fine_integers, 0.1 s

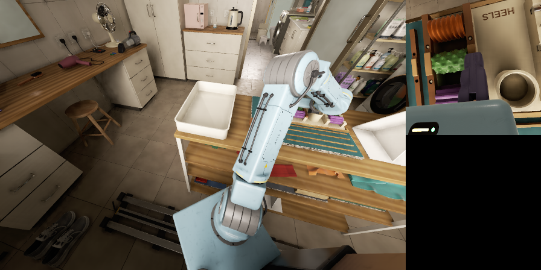R 307 -581 73, 60 -50 -63, -64 -77 0, 0. Base. Camera 11 152 493, 60 -28 -75, -43 -91 0
30707,-58088,7302,24379,-8881,11671,0,0,0,0

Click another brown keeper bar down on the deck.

30718,-58099,6022,24547,-8946,11439,44,-3,-3,2
